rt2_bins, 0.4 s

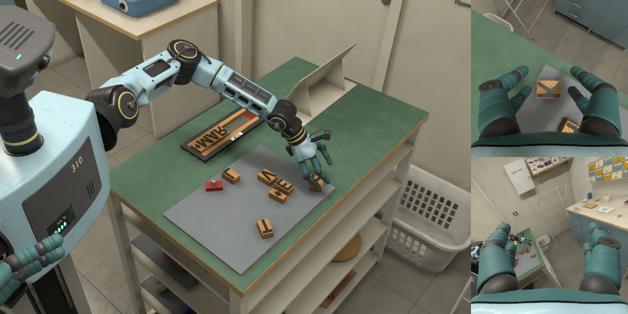R 368 -274 551, 66 75 -10, 68 -65 -34, 112, tips 19 -66 131, 19 66 131, -19 66 131, -19 -66 131. L 505 564 69, 57 8 -82, 15 -99 0, 61, tips 18 39 131, 19 -39 131, -19 -39 131, -19 39 131. Base. Camera 659 -486 1032, -28 70 -66, 93 37 0

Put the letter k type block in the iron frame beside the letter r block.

0 128 128 128 128 128 128 0 128 128 128 128 128 128 128 128 128 128 128 128 128 128 114 128 128 128 174 128 123 127 128 133 127 128 133 127 128 123 127 128 128 128
